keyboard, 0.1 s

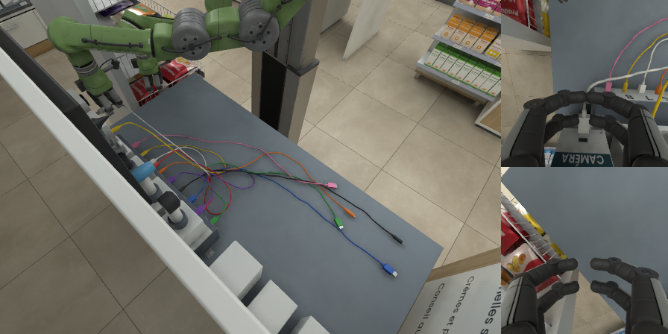R -369 750 827, 0 100 0, 20 0 -98, 15, tips 19 -16 130, 18 16 130, -18 16 131, -18 -16 131. L -457 656 628, 0 100 0, 75 0 -66, 0, tips 18 8 131, 18 -4 131, -18 -14 130, -18 14 130. Base. Camera 821, 0 85 52, 100 -1 0

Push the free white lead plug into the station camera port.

R> x1 L> a1 s1
